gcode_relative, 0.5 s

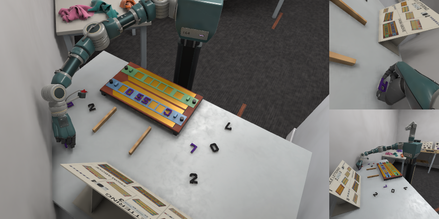R 704 -408 -18, 13 -14 -98, 73 68 0, 22, tips 15 21 124, 15 73 125, 7 43 65, -10 40 58, -21 40 53. Base. Camera 1121 36 886, -60 -8 -79, -21 98 6

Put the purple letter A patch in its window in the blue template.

G91 G1 X-26.5 Y31.4 Z35.3 A0.1 B0.0 C6.8 S7.3
M100 (middle) 0.0 1.0 -0.5
M100 (ring) -0.2 1.6 -1.4
